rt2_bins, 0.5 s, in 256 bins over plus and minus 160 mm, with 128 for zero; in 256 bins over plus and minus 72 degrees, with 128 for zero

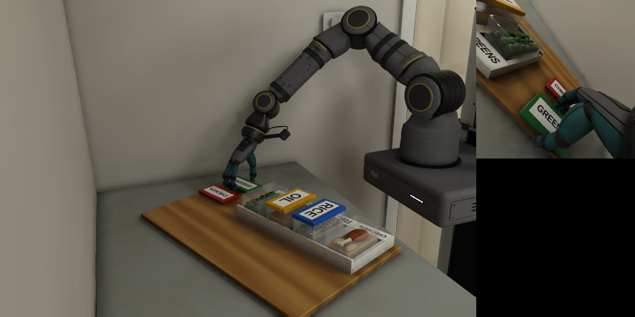R 481 -184 26, 0 0 -100, 92 39 0, 53, tips 13 6 104, 18 72 105, 4 72 105. Base. Camera 781 806 467, -27 -90 -34, -95 30 -5

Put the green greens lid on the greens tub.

0 128 136 144 128 128 137 142 128 137 126 128 122 127 128 124 127 128 128 128
